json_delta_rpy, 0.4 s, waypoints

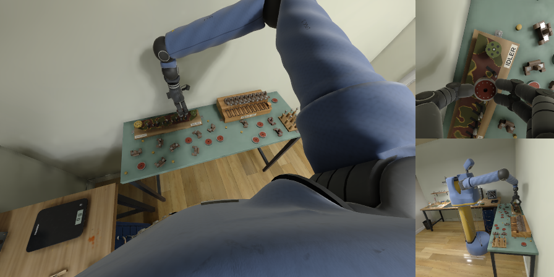R 759 -26 897, 0 -1 -100, -97 -23 0, 36, tips 0 -30 158, 15 28 160, -15 28 160. Base. Head -16 57. Camera 125 -24 1530, 52 -15 -84, -27 -96 0

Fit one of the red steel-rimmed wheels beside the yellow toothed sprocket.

{"arm": {"position": {"x": -16.4, "y": 164.7, "z": -5.4}, "rotation": {"roll": 0.4, "pitch": -0.1, "yaw": -12.3}, "grip": 0.14, "thumb": {"thumb_x": 0.0, "thumb_y": 5.6, "thumb_z": -1.9}, "index": {"index_x": 0.0, "index_y": -4.4, "index_z": -1.5}, "middle": {"middle_x": 0.0, "middle_y": -5.7, "middle_z": -2.0}}}
